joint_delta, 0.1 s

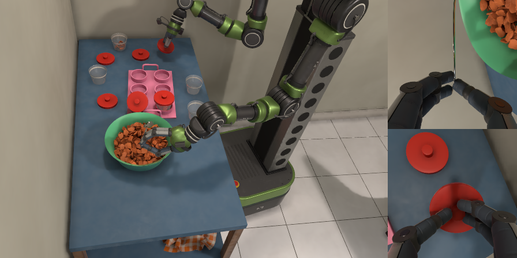R joints 31 -10 122 30 -96 90, 414 -386 856, 16 -31 -94, -50 -84 19, 9, tips 0 -8 144, 12 15 145, -12 21 146. L joints 11 7 102 5 -65 -41, 698 263 958, 94 -29 -19, -5 43 -90, 0, tips 0 9 144, 12 -5 146, -12 -6 146. Torso joints 618. Base. Camera 886 944 1839, -31 -59 -75, -93 35 11

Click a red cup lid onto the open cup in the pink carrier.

R478493506451477313491t500517492i500486495m500482494 L500500500500499500500t500475485i500520489m500523487
